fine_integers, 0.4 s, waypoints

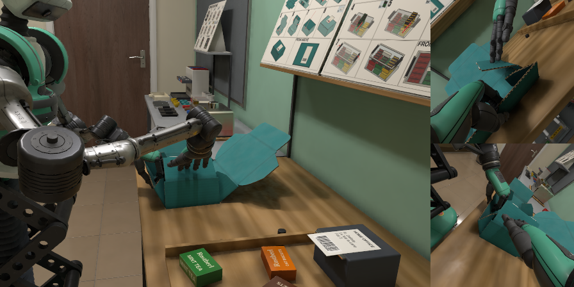R 468 -174 83, -1 0 -100, 3 100 0, 29, tips 56 104 74, 26 140 101, 5 155 100, -17 142 101, -40 121 88. L 397 -1 28, 25 -2 -97, -94 25 -25, 0, tips 15 -40 124, 20 -55 125, 4 -51 125, -11 -45 119, -28 -50 109. Base. Camera 313 -1041 459, 24 93 -28, 97 -24 3
46758,-17374,8286,-460,-31340,-40,2851,5603,10397,7414,2645,14044,10081,474,15452,10045,-1694,14200,10129,-3966,12081,8797,39697,-80,2837,-17989,23279,-2514,0,1511,-4008,12366,2019,-5475,12485,418,-5053,12523,-1144,-4496,11941,-2788,-5027,10941,0,0,0

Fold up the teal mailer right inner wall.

46455,-20392,9825,-454,-31366,-5,2867,5602,10423,7424,2628,14305,9729,374,15452,9945,-1719,14450,9691,-3967,11982,8895,39833,3,2218,-18060,23346,-2384,0,1325,-6432,11249,1993,-4083,11878,483,-4283,12132,-1186,-4462,11971,-2771,-5106,10940,-9,12,3
